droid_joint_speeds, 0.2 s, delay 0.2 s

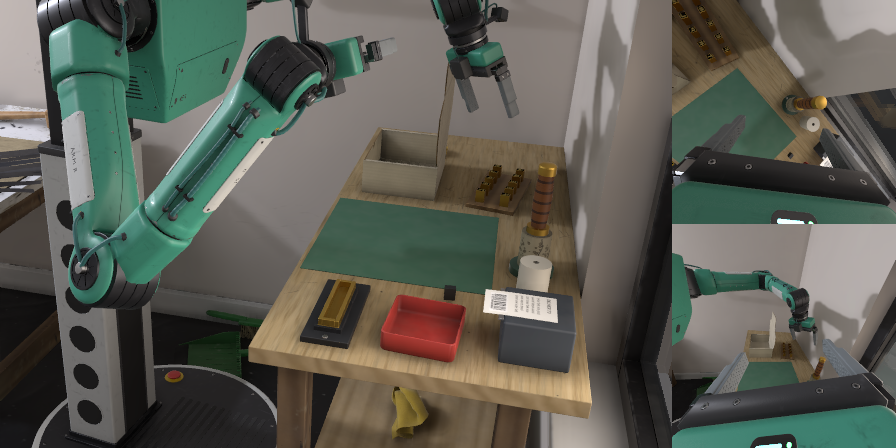R joints 27 32 6 120 114 -80 127, 485 -199 457, 9 99 -7, 94 -6 33, 110. L joints 102 36 -101 105 73 -83 -61, 641 167 305, 39 14 -91, 71 -68 20, 110. Torso joints 714. Base. Camera 842 -1290 716, -29 86 -42, 94 34 4

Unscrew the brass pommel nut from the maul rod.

[0.00, 0.00, -0.01, 0.00, -0.01, 0.00, 0.00, 0.00, 0.00, 0.00, 0.00, 0.00, 0.00, 0.00, -0.01, 0.00, 0.000, 0.006, 0.036, -0.03]
